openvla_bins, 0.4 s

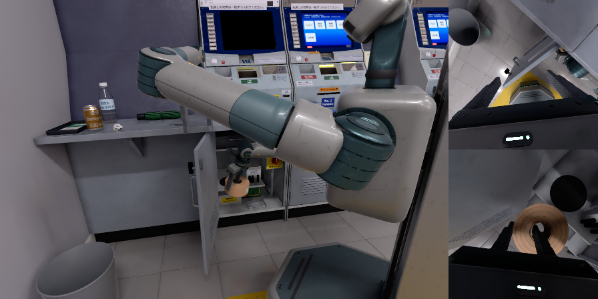R 42 206 1265, -25 79 55, 70 -25 67, 51. L -102 -94 900, 4 95 32, 58 -28 76, 128. Camera 986, -4 -95 -32

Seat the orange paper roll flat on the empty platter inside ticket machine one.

127 119 181 131 126 131 81 128 128 128 128 128 128 255
